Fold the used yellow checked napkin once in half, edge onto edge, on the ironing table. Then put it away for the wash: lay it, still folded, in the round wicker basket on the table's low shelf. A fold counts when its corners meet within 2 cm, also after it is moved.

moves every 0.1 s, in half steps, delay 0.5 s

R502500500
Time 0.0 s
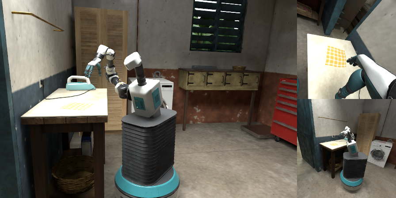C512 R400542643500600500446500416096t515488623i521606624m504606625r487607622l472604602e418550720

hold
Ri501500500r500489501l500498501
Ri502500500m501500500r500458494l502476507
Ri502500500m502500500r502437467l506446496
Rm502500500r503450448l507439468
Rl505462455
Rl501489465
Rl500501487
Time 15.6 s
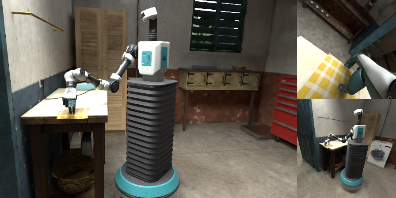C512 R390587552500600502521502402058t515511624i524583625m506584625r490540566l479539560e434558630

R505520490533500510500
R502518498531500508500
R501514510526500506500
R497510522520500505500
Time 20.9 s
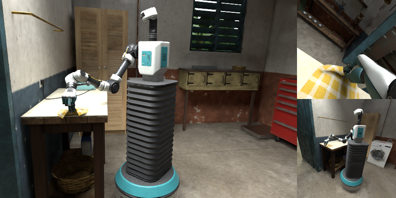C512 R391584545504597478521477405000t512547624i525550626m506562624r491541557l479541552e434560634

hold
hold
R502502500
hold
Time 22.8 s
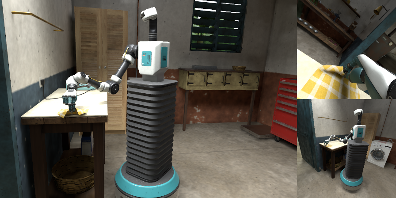C512 R391584546508593464520463409000t512547624i525550626m506562624r490543556l478542551e432563643

R497502518474500494500
R499502514480500495500
R501502508486500497500
hold
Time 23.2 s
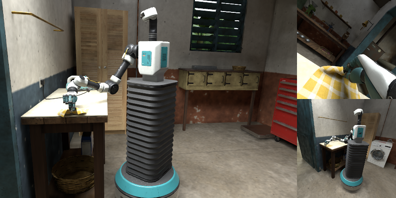C512 R391583546512581443518442421000t512547624i525550626m506562624r490543556l478542551e430565652

hold
R502500500
hold
hold
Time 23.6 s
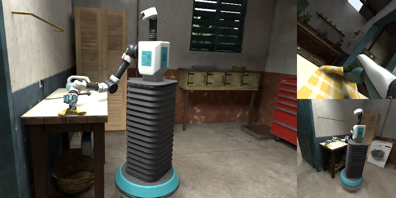C512 R390583549515569429515428432000t512547624i525550626m506562624r490543556l478542551e427565660

hold
hold
hold
hold
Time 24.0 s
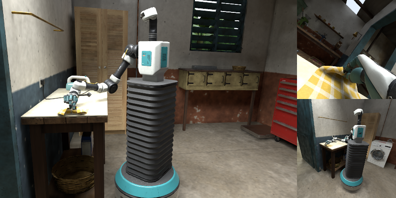C512 R390583549516567427514426435000t512547624i525550626m506562624r490543556l478542551e427564661

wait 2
R500502506
R499504516498500500500
R496506530496500500500
R493506543494500498500
R491508551
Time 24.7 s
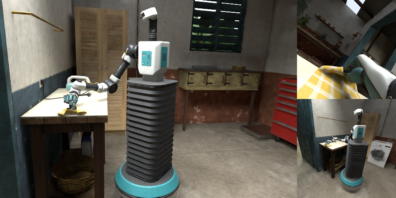C512 R390583549516567427514426435000t512547624i525550626m506562624r490543556l478542551e427564661

R489510553496500498500
R491510549496500500500
R491510549
R493510545
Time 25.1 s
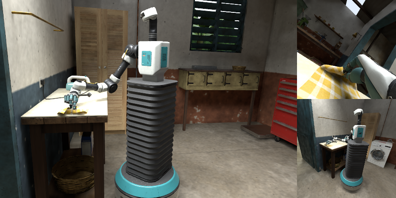C512 R389583553516566426514425436000t512547624i525550626m506562624r490543556l478542551e426564664

R492508539
R496506526
R499504518
hold
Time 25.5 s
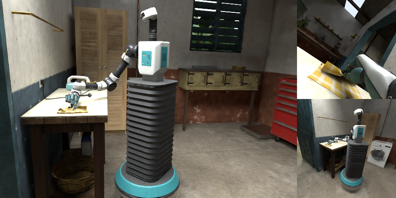C512 R387585563516563424514423438000t512547624i525550626m506562624r490543556l478542551e423562674

hold
hold
hold
R500500500
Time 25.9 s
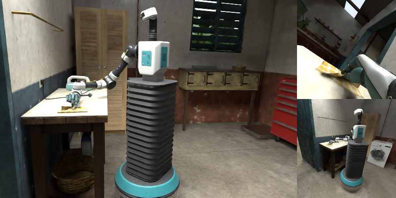C512 R386586570516563424514423438000t512547624i525550626m506562624r490543556l478542551e420559682

hold
hold
hold
R504500498
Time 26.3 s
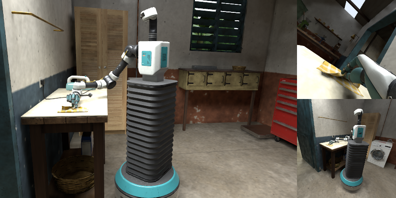C512 R386586571516563424514423438000t512547624i525550626m506562624r490543556l478542551e420559682

R506498496t504505498i498495498m500498500r500499502l500499501
R508496495t503494501i499506501m500499501r500497503l501499503
R508494495t503486500i499511500m500500501r500498508l501497506
Rt503484501m500501501r500499505l500499505
R502498500i500509499r500500503l500499503
R499498510t500495500i500504499r500500502l500500502
R497494520502500500500t500499500i500501500
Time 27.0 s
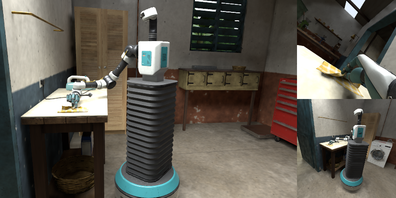C512 R386586570516563424514423438000t512547624i525550626m507562624r490543556l478542551e420559682

R492484537510500501500r500500502l500500502
R491472545520500505500r500500502
R492464535531498508500
R499462516537498508500l501500501
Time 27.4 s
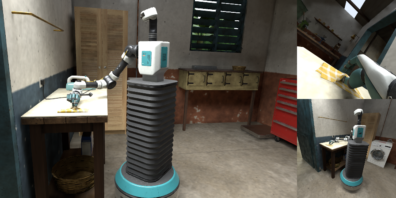C512 R386585570516563424514423438016t515531625i524562625m507562625r490540563l478539557e420559683

R502468498539500508500
R503474488537502508500
R505482478537502508500
R506486472539500508500
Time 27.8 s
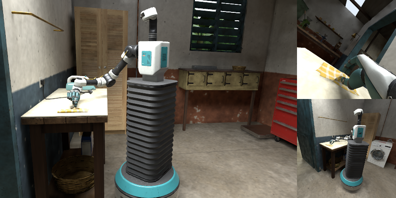C512 R385582576515568428514427433016t515531624i524562625m507562625r490540565l478539559e417555690

R506488468539500510500
R506488468539500510500
R508490469537502510500
R508492469537502508500
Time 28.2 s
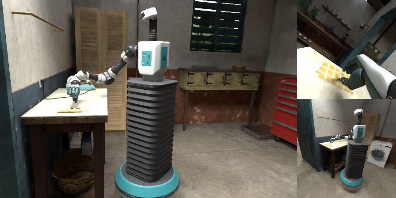C512 R384576578511586450518449416016t515531624i524562625m507562625r490540566l479539560e415554687

R508492471535500508500
R508492475531498508500
R507496484522500507500
R505498490514500503500
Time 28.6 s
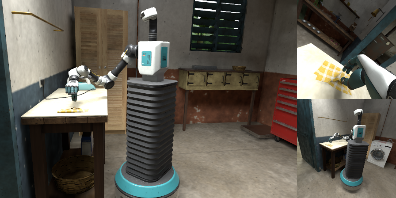C512 R385574574507595470521470407016t515531624i524562625m507562625r490540566l479539560e418559672

R504498496508500501500
hold
hold
R502502500
